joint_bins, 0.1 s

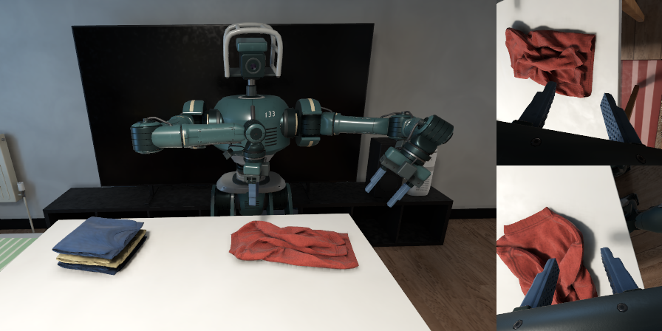R joints 95 18 -88 115 -84 91 17, 335 -6 966, 1 -1 -100, -98 18 -1, 55. L joints 92 67 -81 86 -60 95 3, 456 330 1021, -9 -50 -86, 32 81 -50, 58. Torso joints 363. Base. Camera 1196 -48 1373, -94 3 -33, 3 100 -1

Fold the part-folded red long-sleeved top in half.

125 128 125 128 124 125 128 116 128 128 128 128 128 128 128 135 128 128 128 128
